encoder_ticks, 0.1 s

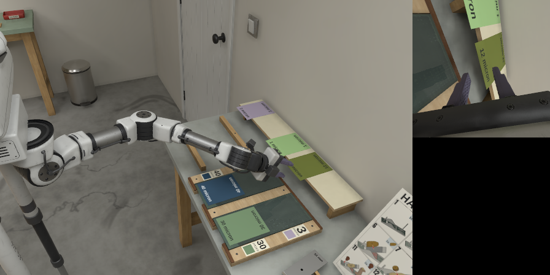R joints -28 82 89 82 -29 -60 20, 1001 -128 911, 85 1 -52, 52 1 85, 42. Torso joints 604. Base. Camera 415 -829 1732, 30 73 -62, 93 -37 1
1724,2980,3061,2984,1719,1363,2281,42,604,0,0,2048

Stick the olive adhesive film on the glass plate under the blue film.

1735,2975,3060,2959,1722,1377,2286,42,604,0,0,2048
